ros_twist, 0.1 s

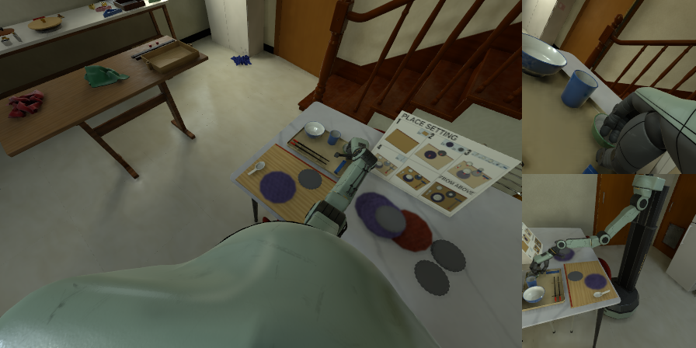R 836 -227 30, 29 -3 -96, 95 -10 29, 20, tips 19 37 149, 31 75 150, 8 75 150, -14 49 80. Base. Camera 96 21 810, 51 17 -84, 31 -95 0

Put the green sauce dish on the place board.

twist: {linear: {x: 0.000, y: 0.000, z: 0.000}, angular: {x: 0.00, y: 0.00, z: 0.00}}
gripper: {position: 0.012}
thumb: {thumb_x: -0.001, thumb_y: 0.030, thumb_z: 0.000}
index: {index_x: 0.000, index_y: -0.025, index_z: 0.000}
middle: {middle_x: 0.000, middle_y: -0.026, middle_z: 0.000}
ring: {ring_x: 0.000, ring_y: 0.000, ring_z: 0.000}
cmd_vel: {linear: {x: 0.000, y: 0.000}, angular: {z: 0.00}}
